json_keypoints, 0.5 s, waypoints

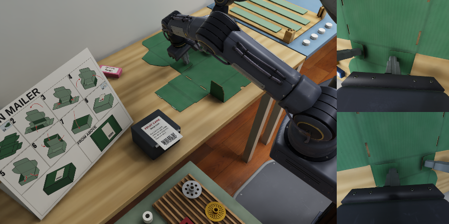R 637 -38 26, 1 34 -94, 2 94 34, 0. L 638 93 26, 0 -34 -94, 1 94 -34, 0. Base. Camera -30 830 808, 49 -46 -74, -69 -72 0
{"right": {"points": [636.3, -78.6, 138.3, 636.8, -47.1, 22.1, 637.1, -28.3, 28.9]}, "left": {"points": [638.5, 133.8, 138.5, 638.5, 102.2, 22.3, 638.2, 83.4, 29.2]}, "base": [0.0, 0.0, 0.000]}

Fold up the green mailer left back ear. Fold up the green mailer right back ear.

{"right": {"points": [636.7, -79.6, 146.1, 637.2, -48.5, 29.8, 637.5, -29.2, 36.7]}, "left": {"points": [638.4, 134.8, 146.3, 638.3, 103.3, 30.1, 638.0, 84.5, 36.9]}, "base": [0.0, -0.1, 0.000]}
